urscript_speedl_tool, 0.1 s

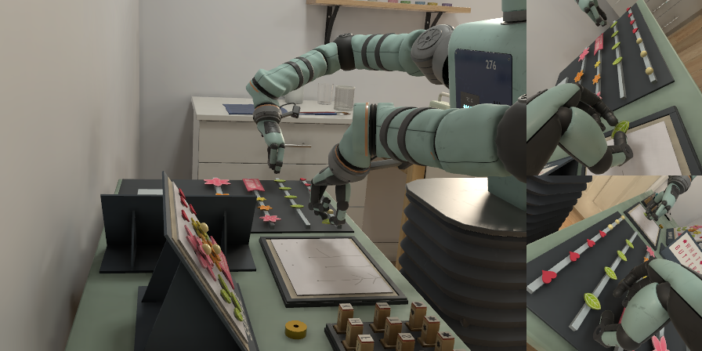R 41 319 1215, 0 100 0, 16 0 -99, 12, tips 14 22 90, 14 57 91, 5 37 62. L 122 311 877, 0 100 1, 54 1 -84, 4, tips 15 -26 91, 15 -49 91, 5 -37 59. Base. Camera 1152, 1 26 97, 100 -5 0

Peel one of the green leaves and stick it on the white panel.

speedl(in_tool([0.000, 0.000, 0.000, 0.00, 0.00, 0.00]), a=5) # right
rq_move(216) # right
set_thumb([0.000, 0.000, 0.000]) # right
set_index([0.000, 0.000, 0.000]) # right
set_middle([0.000, 0.000, 0.000]) # right
speedl(in_tool([-0.066, 0.171, -0.001, -0.02, 0.00, -0.65]), a=5) # left
rq_move(248) # left
set_thumb([0.000, 0.000, 0.000]) # left
set_index([0.000, 0.000, 0.000]) # left
set_middle([0.000, 0.000, 0.000]) # left
set_base([0.000, 0.000, 0.00])
